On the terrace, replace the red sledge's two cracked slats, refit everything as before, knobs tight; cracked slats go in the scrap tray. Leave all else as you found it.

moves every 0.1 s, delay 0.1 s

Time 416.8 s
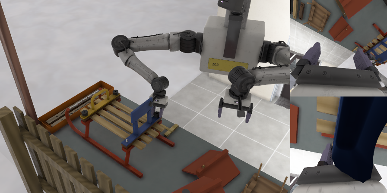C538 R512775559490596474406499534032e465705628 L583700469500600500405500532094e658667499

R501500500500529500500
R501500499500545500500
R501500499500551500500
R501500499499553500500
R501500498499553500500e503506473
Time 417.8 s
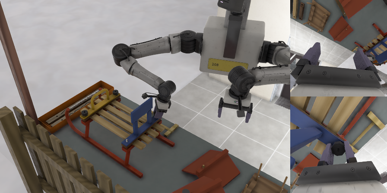C538 R513775559472596498491499600032e466710611 L583700469500600500405500532094e658667499

R501500499499500500512
hold
hold
hold
hold
hold
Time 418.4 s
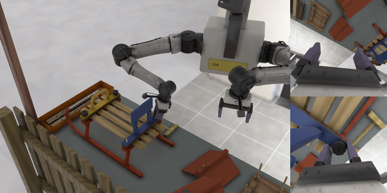C538 R513775558472596497491500600044e466710611 L584700468500600500405500532094e658667499

R501497500
R503491500
R503481500
R503467501500501500500
R502456502500504500500
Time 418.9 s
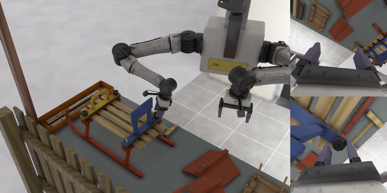C538 R514770559472596497491500600044e466708611 L584700468500600500405500532094e658667499

R501450503501509500500
R499454506501515500505
R497466509500522500500e499485504
R496483513500528500500e498490507
R494500518500534500500
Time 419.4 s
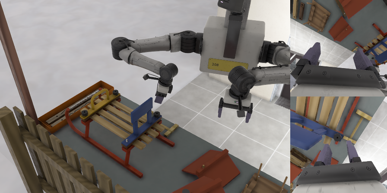C538 R514748562473596504517501599044e465700613 L583700468500600500405500532094e658667499

R490515523500537500500
R484526530500537500500
R479532535500531500500
R475532538500523500500
R473529539500514500500
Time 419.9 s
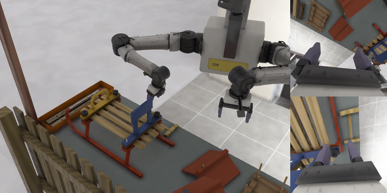C538 R506759577480596519570500571049e464702628 L583700468500600500405500532094e658667499

R471526539500507500500
R471525540
R471524541
R472523542500498500500
R473523543500496500500e518488545
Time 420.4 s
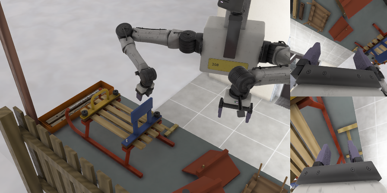C538 R492773598482596521577500564049e470699656 L583700469500600500405500532094e658667499

R475524543500496500500e519490541
R477526544e518489533
R477527543500499500500e515487525
R475528541e512490518
R472529537e508494512
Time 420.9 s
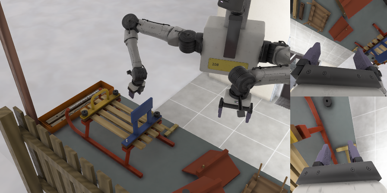C538 R479786621482596520574500568049e479693675 L583700469500600500405500532094e658667499

R467529533e504499505
R463529527500501501500
R459528522500502501500
R461524516
R467519511500501500500
